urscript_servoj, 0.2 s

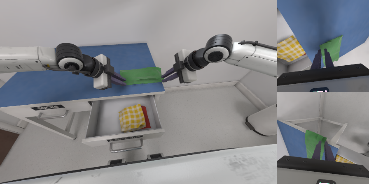R joints 82 64 -81 120 75 -64 -36, 503 -196 789, 44 30 -84, -88 -1 -47, 14. L joints 104 40 -109 113 -100 42 164, 502 28 790, 36 -49 -80, 91 1 41, 14. Torso joints 184. Base. Head -7 52. Camera 145 -9 1147, 62 -7 -78, -12 -99 0
servoj([1.4339, 1.1126, -1.4158, 2.0962, 1.3062, -1.1085, -0.6280]) # right
rq_move(226) # right
servoj([1.8084, 0.6909, -1.8942, 1.9725, -1.7391, 0.7367, 2.8548]) # left
rq_move(227) # left
set_torso([0.184])
set_base([0.000, 0.000, 0.0000])
set_head([-0.1207, 0.9016])

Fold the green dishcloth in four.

servoj([1.4523, 1.1319, -1.4000, 2.1163, 1.3332, -1.1307, -0.6309]) # right
rq_move(220) # right
servoj([1.8292, 0.7089, -1.8827, 1.9997, -1.7225, 0.7565, 2.8591]) # left
rq_move(219) # left
set_base([0.000, 0.000, -0.0002])
